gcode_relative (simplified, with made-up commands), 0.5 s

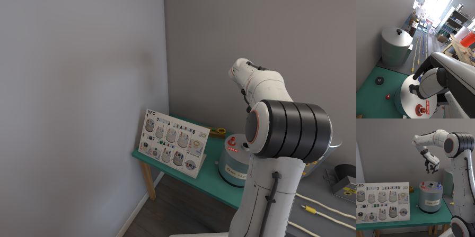R 568 -258 319, 14 -5 -99, -68 -73 -6, 8, tips 22 45 176, 22 87 178, 9 62 105, -14 57 93, -30 56 84. Base. Camera 28 153 787, 79 -3 -61, -4 -100 0

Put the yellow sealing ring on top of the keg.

G91 G1 X116.8 Y21.0 Z-8.2 A-0.6 B-8.7 C10.9 S2.2
M100 (thumb) 0.2 1.8 -0.1
M100 (index) 1.3 -2.3 -0.1
M100 (middle) -0.9 0.0 0.7
M100 (ring) 0.2 -0.2 -0.2
M100 (little) -0.5 0.3 -0.4
